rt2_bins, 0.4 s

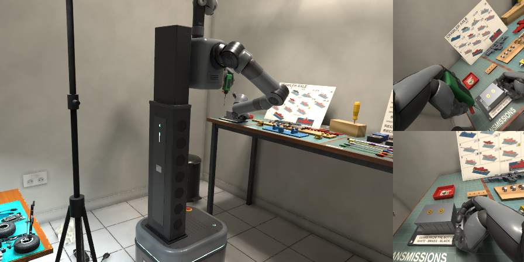R 497 72 822, 9 71 -70, 96 -24 -12, 3, tips 17 30 108, 25 54 109, 6 44 66, -13 41 59. L 498 185 1040, 1 1 -100, -98 17 -1, 36, tips 17 -18 123, 26 -70 124, 6 -70 125, -16 -87 121. Base. Camera -980 -1182 1135, 65 73 -21, 75 -66 5

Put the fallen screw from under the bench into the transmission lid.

0 129 126 130 128 128 128 255 128 128 128 128 128 128 128 129 127 128 128 128 128 128 128 128 128 128 201 128 128 128 128 128 128 128 128 128 128 128 128 128 128 128
